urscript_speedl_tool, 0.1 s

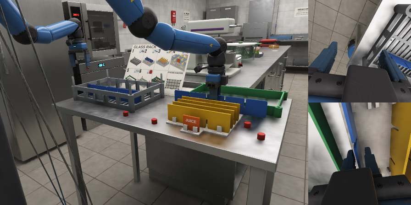R 242 284 847, 0 100 0, -57 0 -82, 24. L -443 155 1261, 0 100 0, 94 0 -34, 94. Base. Camera 327, -1 31 95, 100 5 0

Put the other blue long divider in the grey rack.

speedl(in_tool([0.000, 0.000, 0.000, 0.00, 0.00, 0.00]), a=5) # right
rq_move(255) # right
speedl(in_tool([0.000, 0.000, 0.000, 0.00, 0.00, 0.00]), a=5) # left
rq_move(0) # left
set_base([0.000, 0.000, 0.00])
